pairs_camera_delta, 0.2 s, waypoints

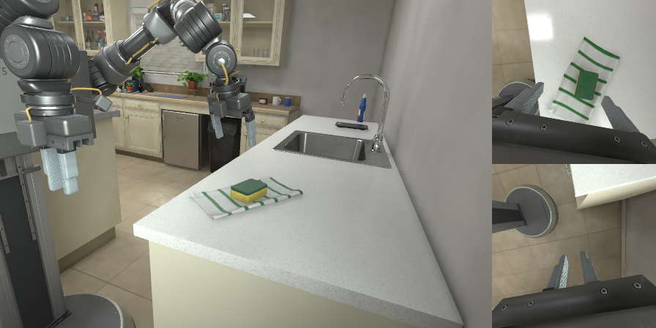R -314 35 473, -6 95 31, 94 16 -31, 25. L -30 -73 751, 13 84 52, 77 25 -59, 110. Camera 336, 6 -95 -32

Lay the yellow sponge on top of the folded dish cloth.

done
